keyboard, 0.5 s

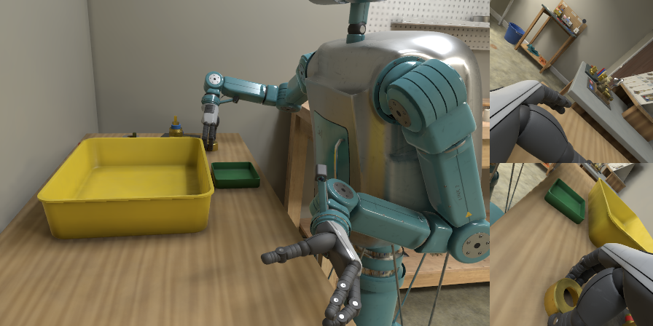R -103 371 1262, 0 100 0, -12 0 -99, 48, tips 15 13 125, 21 76 126, 4 77 126. L 85 313 420, -78 13 -61, -62 -17 77, 96, tips 15 12 123, 21 -106 124, 4 -106 125. Base. Camera 390, 1 33 95, 100 -4 0

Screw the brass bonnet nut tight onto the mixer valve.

R> a5 r24 w2 x18 thumb 1 16 -3 index -1 -12 -3 middle 0 -7 -2
